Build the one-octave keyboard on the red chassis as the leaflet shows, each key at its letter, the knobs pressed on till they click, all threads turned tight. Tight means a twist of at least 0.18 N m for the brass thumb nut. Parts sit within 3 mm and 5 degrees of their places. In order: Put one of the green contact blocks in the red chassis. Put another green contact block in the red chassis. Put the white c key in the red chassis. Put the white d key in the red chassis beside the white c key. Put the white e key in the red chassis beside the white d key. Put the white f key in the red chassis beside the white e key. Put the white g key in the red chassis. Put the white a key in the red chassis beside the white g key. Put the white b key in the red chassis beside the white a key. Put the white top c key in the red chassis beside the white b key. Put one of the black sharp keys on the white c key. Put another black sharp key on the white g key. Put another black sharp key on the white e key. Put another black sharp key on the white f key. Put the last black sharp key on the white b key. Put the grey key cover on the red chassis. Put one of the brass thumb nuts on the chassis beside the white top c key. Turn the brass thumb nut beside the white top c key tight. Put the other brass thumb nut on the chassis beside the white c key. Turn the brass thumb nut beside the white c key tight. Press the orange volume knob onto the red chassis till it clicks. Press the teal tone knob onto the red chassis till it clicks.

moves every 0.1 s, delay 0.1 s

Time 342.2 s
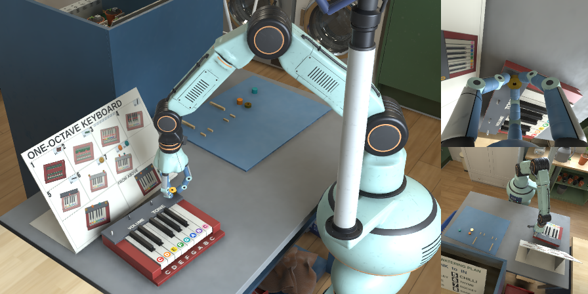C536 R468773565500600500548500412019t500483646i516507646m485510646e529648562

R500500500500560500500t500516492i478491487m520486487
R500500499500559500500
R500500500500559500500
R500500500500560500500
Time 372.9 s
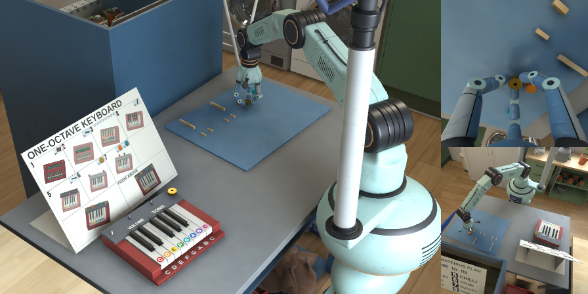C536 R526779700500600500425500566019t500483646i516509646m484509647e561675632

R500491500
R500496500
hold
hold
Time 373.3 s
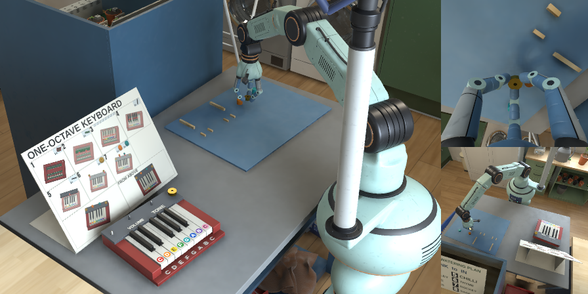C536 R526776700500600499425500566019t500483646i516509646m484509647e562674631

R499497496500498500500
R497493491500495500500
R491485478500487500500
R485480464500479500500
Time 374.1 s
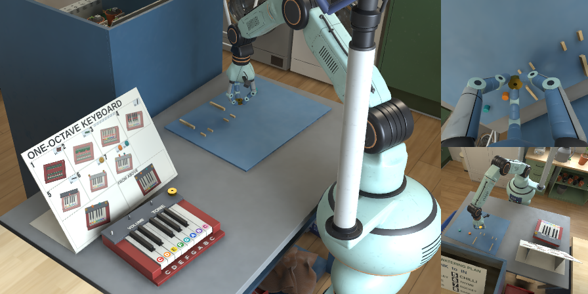C536 R515766674500600501402499518019t500484646i516509646m485509646e557653615

R475500443499467500500
R475500444499467500500
R474499444500466500500
R474500445500467500500
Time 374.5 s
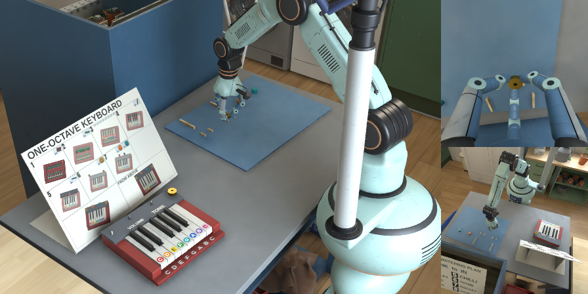C536 R504766649499600500405500468019t500484646i515509646m484508646e552645603

R473500445499467500500
R472500444499467500500
R473500445499467500500
R472500446500467500500
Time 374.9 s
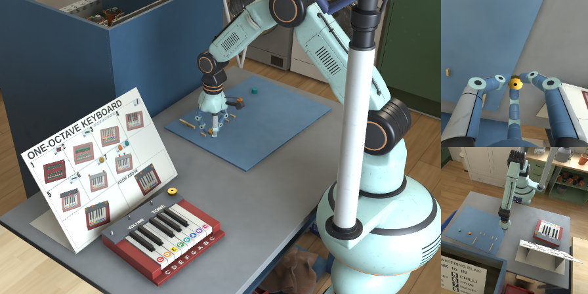C536 R492766625500600500432500427019t500484646i515509646m484508646e546642592

R471500446500467500500
R471500445499467500500
R471500446499467500500
R470500447499467500500
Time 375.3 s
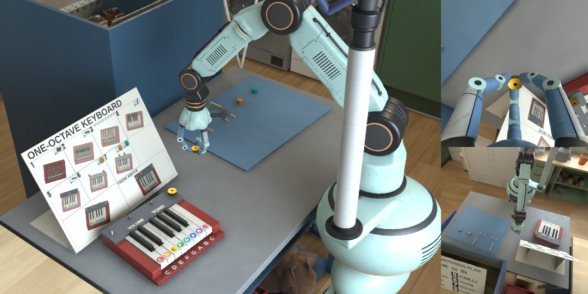C536 R480766602500600500475500403019t500484646i515509646m484508646e539642580

R469500446499467501500
R469500446500467501500
R469499447500467500500
R469499448499468500500
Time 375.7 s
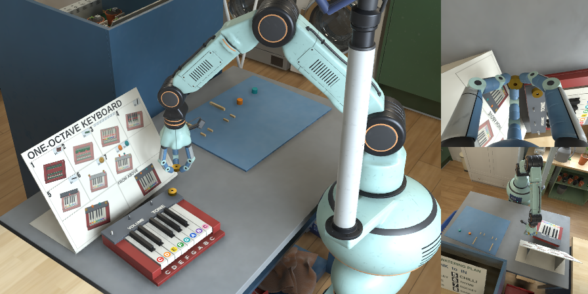C536 R466766579500600500525500403019t500484646i515509646m484508646e532646569

R468500448499467500500
R468500448500467501500
R467500448500467501500
R467500449499467500500
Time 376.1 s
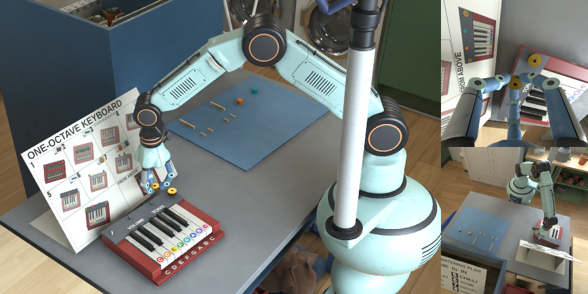C536 R452766556500600500568500427019t500484646i515509646m484508646e524654557

R466500449499467500500
R466500450500468501500i480489488m522489486
R467500452500469501500
R470501456499471501500
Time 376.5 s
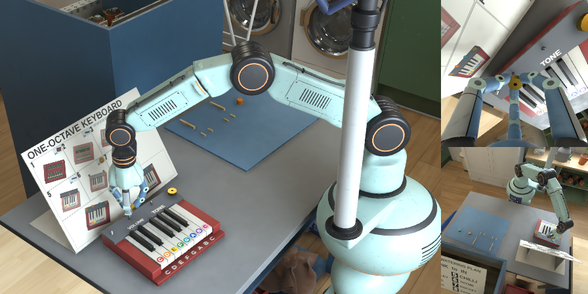C536 R438766535501600500595500468019t500484646i515509646m485509646e517668546

R477504467499479501500
R485507479500487501500
R493508491500494500500
R498508497t500511495i486493493m516492491
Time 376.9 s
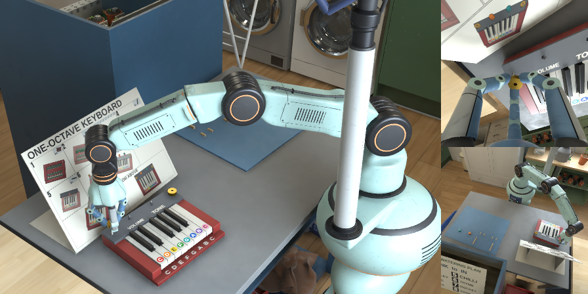C536 R431769524501600500600499490019t500484646i516509646m485509646e513681540

hold
R500501500500500501500
Rm516491491
hold
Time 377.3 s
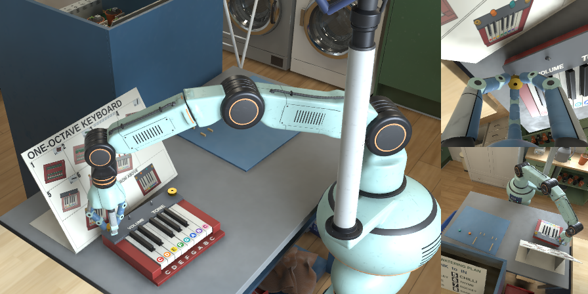C536 R431770524500600500600500490019t500484646i516509646m485509646e513681540

R499500501
R499501501
R499503500
R499503500
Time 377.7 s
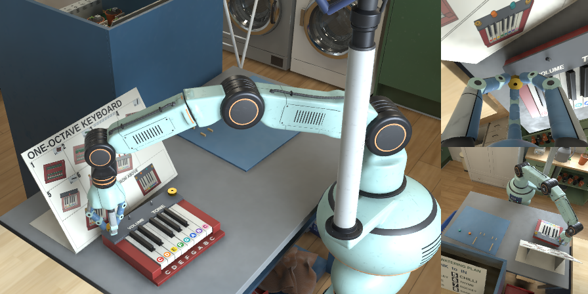C536 R430770524500600500600500490019t500484646i516509646m485509646e513682540

R500503500
R500504500
R500505500
R500505500i484493492m517490491
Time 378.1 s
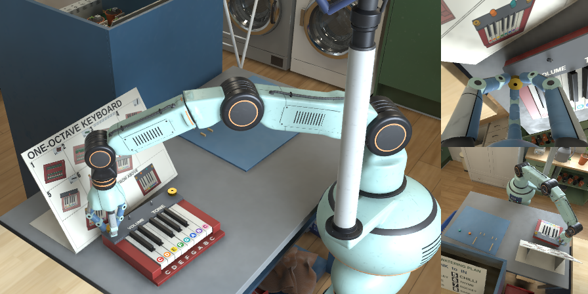C536 R430772524500600500600500490019t500484646i516509646m485509646e512683540

R499504500
Rm517490490
Rt500513494i482491490m519488488
Rt500514493i480489488m521487487
Rt500515493m522487486
R499501500500503500500
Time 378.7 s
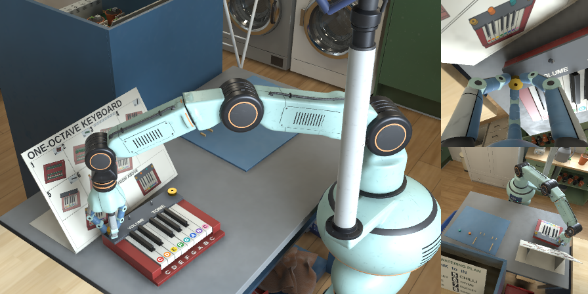C536 R430773524500600500600500490019t500484646i515509646m484509646e512684540

R500501501500524501500i479489487
R500501501500547501500
R500501501500558500500
R500501501500559500500
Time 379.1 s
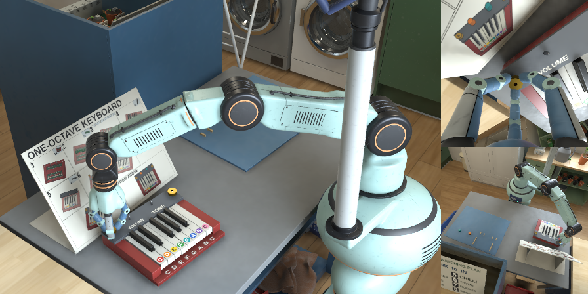C536 R431773524499600500585501447018t500485646i516508646m485510646e512683540

R500501501500559500500
R501501501499560500500i478492487m520485486
R501501500499559501500
R501501500500559500500
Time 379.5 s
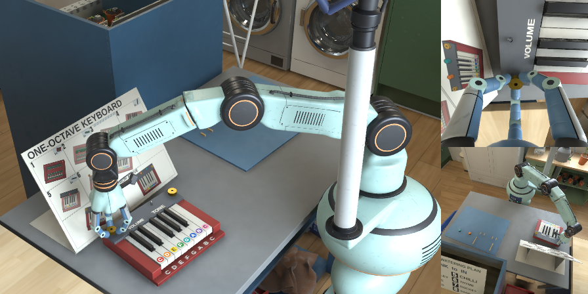C536 R431773525499600500513500401018t500485646i516508646m485510646e513682540

R501501500500560500500
R500501499500560500500i477493488m520485487
R500501499499560500500
R500501499499559500500
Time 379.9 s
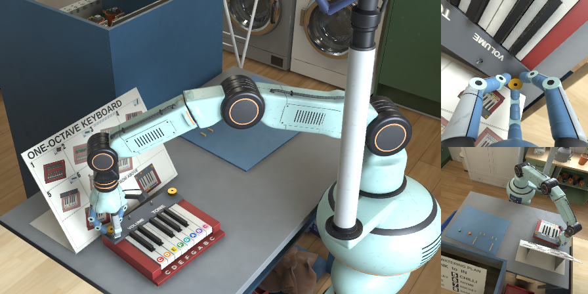C536 R431773524500600501431500427018t500484646i516508645m485510646e513682540

R500501499500559501500
R500501499500559501500
R499501499499559500500
R499501499499560500500
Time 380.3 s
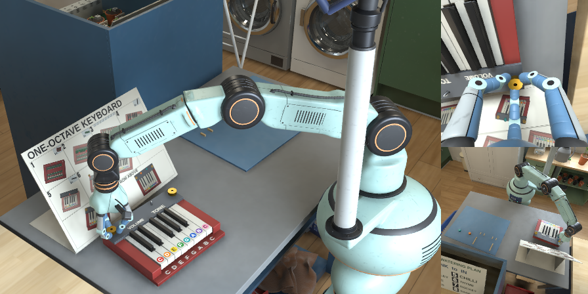C536 R432773524500600501400499507018t500484646i515509645m484509646e513682539

R499501499500559501500
R499501499500559501500
R499501500499560500500
R498501500499559500500
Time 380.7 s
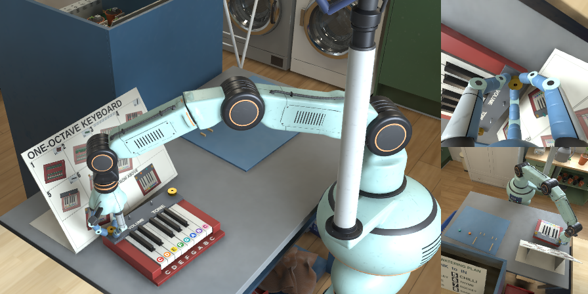C536 R431773524500600501443499582019t500484646i515509646m484509646e512683539

R498501500500559501500
R499501500500559501500
R499501500500559500500
R499501501500559500500
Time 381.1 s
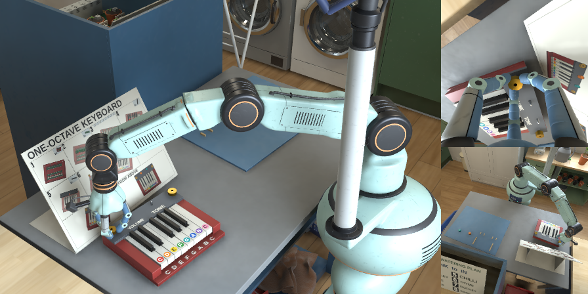C536 R431773524500600500526500596019t500484646i514510646m483508646e512684539

R499501501500560501500
R499501501500555501500t500511494i485493492m518490490
R500499501500535500500t500504498i495497497m507497497
R501498501500509500500t500499500i501500500m500501500
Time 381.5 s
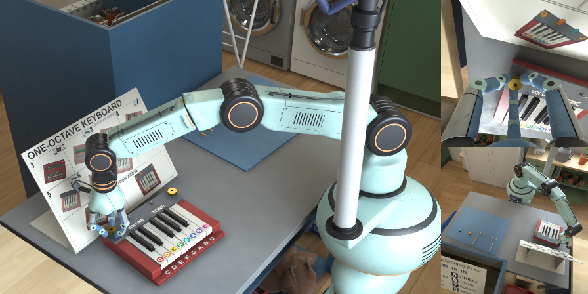C536 R430773524500600500589500546019t500484646i514511646m483507646e512684539

R501498500500477500500t500497500i503501500m498502500
R501498500500453500500t500496500i504502500m496503500
R500499500500442500500t500493500i507502501m496505500
R500500500500441500500i505501501
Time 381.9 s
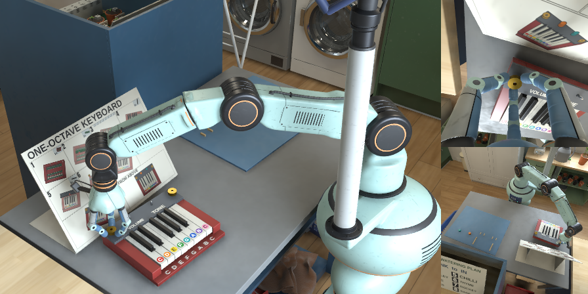C536 R431772524500600500562500579027t500480646i518512646m480510647e512683540

R500501500501441500500m499502500
R500500500501441500500
R500500500500440499500
R500500500500440499500
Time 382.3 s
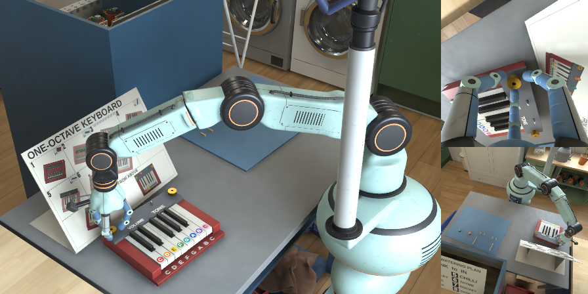C536 R431772524500600500478499597035t500475647i521513647m478513647e512683540

R500501500500441500500
R500500500500440500500
R500500500501440500500
R500500500501441500500
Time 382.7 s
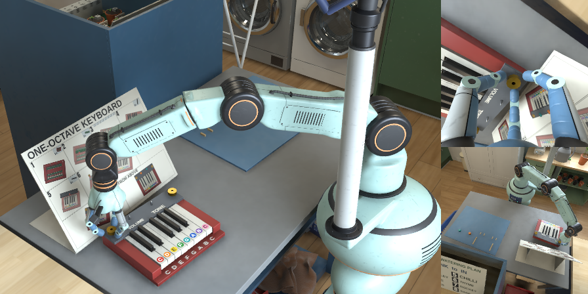C536 R431772524500600500410500544035t500475647i521513647m478513647e512682540

R500500500501440499500
R500500500500440499500
R500500500500441499500
R500500500500441500500
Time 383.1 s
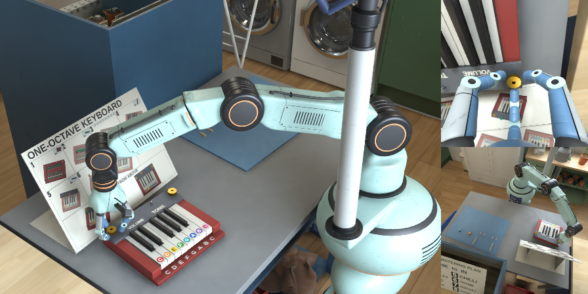C536 R431773524500600500410500457035t500475647i521513647m478513647e512683540

R500500500501441500500
R500500500501440500500
R500500500500440500500
R500500500500441500500
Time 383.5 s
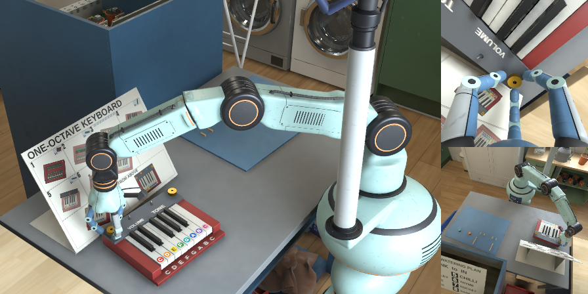C536 R431773524499600500476500403035t500475647i521513647m478513647e513682540

R500500500501441500500
R500500500501441500500
R500500500501439499500
R500500500500440499500t500505500i496497500m505497500
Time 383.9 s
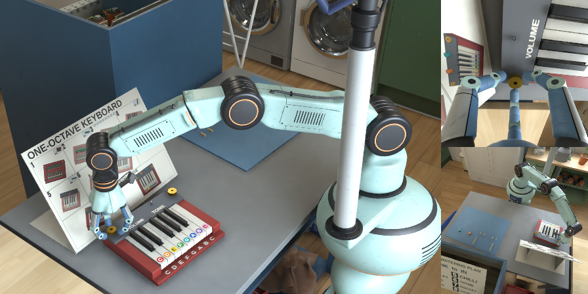C536 R431773524499600500560501420035t500475647i521513647m478513647e512683540

R500500500500440500500
R500500500500445500500t500505500i495497500
R500500500500465500500t500505500i495497500m505497500
R500500500500487500500t500505500i495497500m501500500
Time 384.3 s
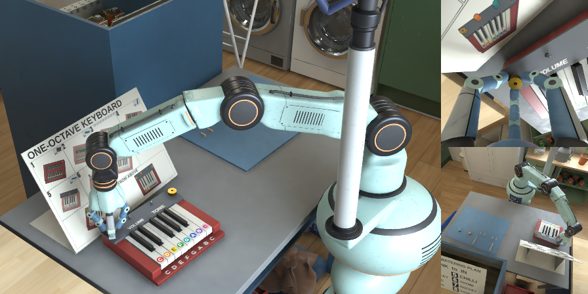C536 R431772524500600500600500490025t500480647i518510647m482510647e512683540

R500500500t500505500i500500499
Rt500501499i497498498m504499498
Rt500507496i489493494m512493494
Rt500513493i481488490m520489490
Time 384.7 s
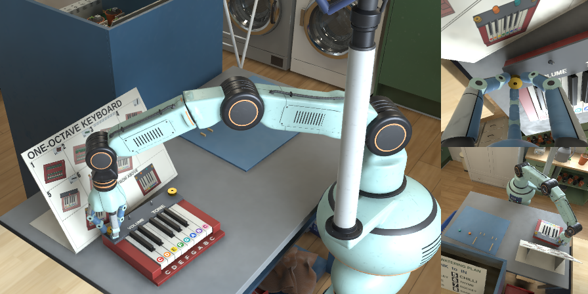C536 R431772524500600500600500495022t500483647i517511647m482510647e512683540

Rt500514493i480487489m521489489
Rt500511495i484490492m517492492
R500499500500504500500
R500500500500525500500i484490491
R500500500500547500500
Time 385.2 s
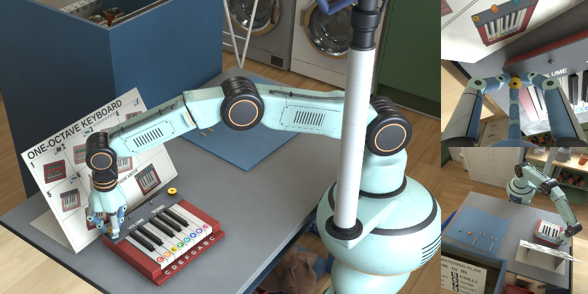C536 R431773524500600500599500488020t500484646i516509647m484509647e512683540

R500500500500557500500t500512494i482491490m516490491
R500500500500559501500t500514493i479490488m518489489
R500500500500559501500t500516492i477489487m520488488
R500500500499560500500t500517491i476489486m521488487
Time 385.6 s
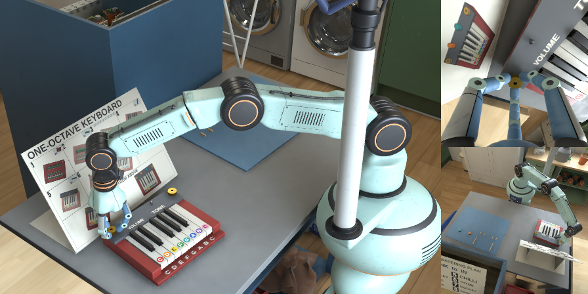C536 R431773524499600500557501418019t500484646i516508647m485509646e513682540

R500500500499559500500
R500500500500560500500m520488488
R500500499500560500500
R500500499500559501500
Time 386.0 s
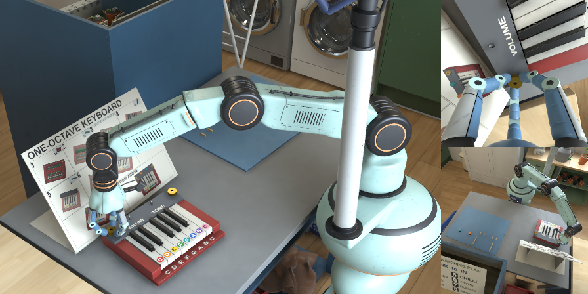C536 R431773524500600501472500404019t500484646i516508647m485508646e512683540

R499500499500560501500
R499500499499560501500
R499500499499560501500
R499500500499560500500
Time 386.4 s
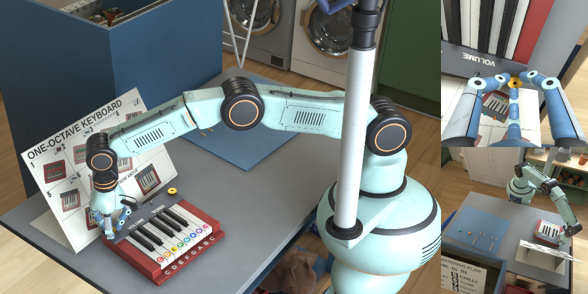C536 R431773524500600501407500462019t500483646i516508647m484507646e513682540

R498500499500559500500
R498500499500560501500
R499500500500560501500
R499500500499560501500m522491487
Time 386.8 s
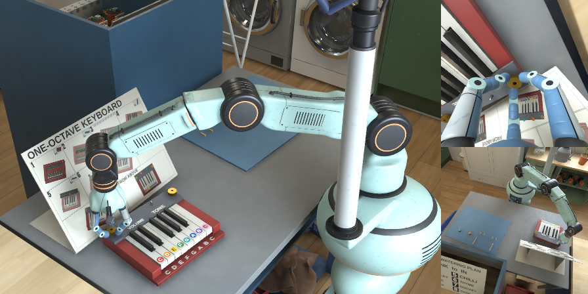C536 R431773524500600501413500549019t500483646i515509647m484507646e512683539

R498500500500559501500
R498500500500559500500
R498500500499559501500
R498500501500560501500
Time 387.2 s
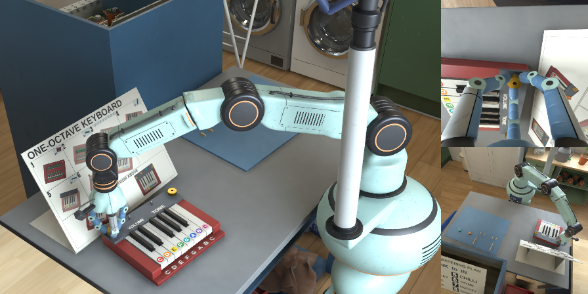C536 R431773524500600500482500598019t500484646i515509647m484508646e512683539

R499500501500560500500
R499500501500560500500
R499500501500560501500
R499500501500556501500t500513494i483491490m517492491
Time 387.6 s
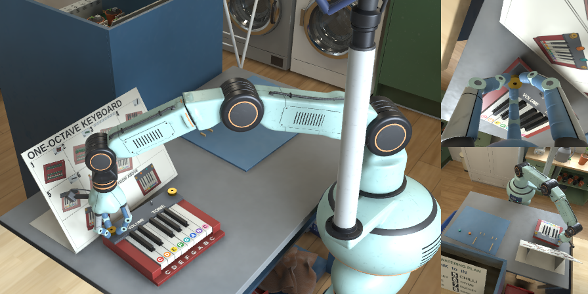C536 R431773524500600500566500575019t500484646i515509647m484508646e512683539

R499500501500534501500t500504498i494497497m506497497
R500500501500513500500t500499500i501500500m499500500
R500500501t500496500i502501500m497501500
Rt500495500i504502500m496502500
